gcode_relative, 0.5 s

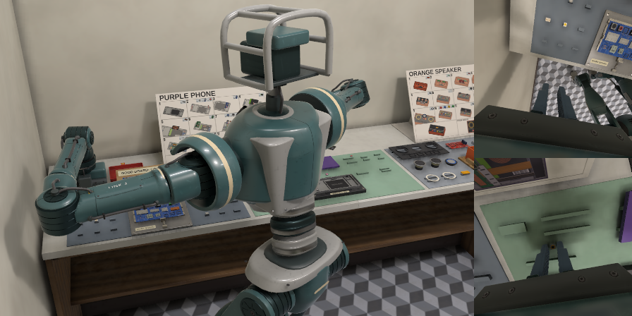R 320 -324 19, 1 1 -100, -44 -90 -1, 17. L 398 332 156, -1 0 -100, -50 -87 0, 18. Base. Camera -716 888 953, 61 -63 -48, -71 -70 1

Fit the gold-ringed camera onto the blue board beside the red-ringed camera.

T1 G91 G1 X0.1 Y-0.2 Z-3.4
